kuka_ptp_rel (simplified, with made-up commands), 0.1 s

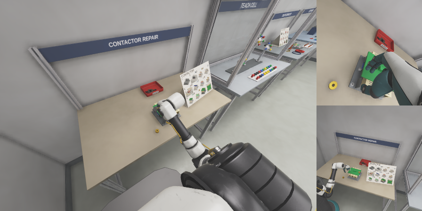R joints 5 21 122 14 -89 15, 441 -310 155, 0 0 -100, 100 -9 0, 38, tips 15 21 125, 23 73 125, 6 74 126, -10 40 66, -21 39 59. Torso joints 455. Base. Head -32 46. Camera 59 -46 709, 59 -36 -72, -52 -85 0

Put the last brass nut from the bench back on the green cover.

PTP_REL {A1 -0.70, A2 0.18, A3 1.18, A4 2.28, A5 0.26, A6 -3.03}
